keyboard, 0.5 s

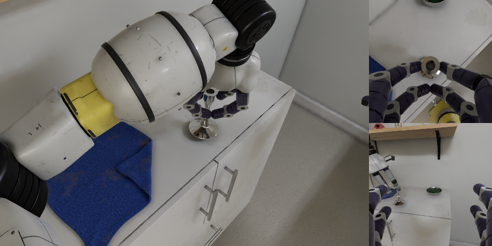R 546 475 680, -85 7 52, 52 0 85, 202, tips 29 -117 235, 29 116 235, -29 116 235, -29 -116 235. L 113 586 632, -2 94 34, 100 0 5, 34, tips 29 30 234, 29 -30 235, -29 -12 229, -29 11 229. Camera 728, 5 72 69, 100 -7 0

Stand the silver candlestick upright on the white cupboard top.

L> d69 r9 w84 e4 x15
